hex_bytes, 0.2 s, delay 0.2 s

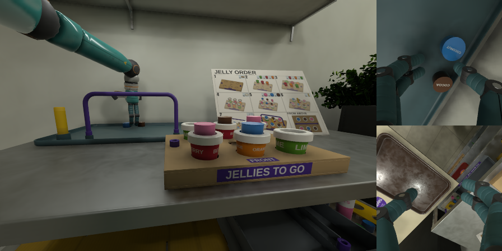R 372 -119 2, 0 100 0, -74 0 68, 67, tips 0 -43 145, 12 42 146, -12 42 147. L -270 84 651, -11 98 18, -50 -21 84, 44, tips 0 31 145, 12 -30 147, -12 -30 147. Base. Head 43 9. Camera 122, 0 16 99, 100 0 0

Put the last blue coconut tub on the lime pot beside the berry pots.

80080080080080080076580080080080080080080080080084485B7B38A5827670A61800800800800800800800800800800800800800800
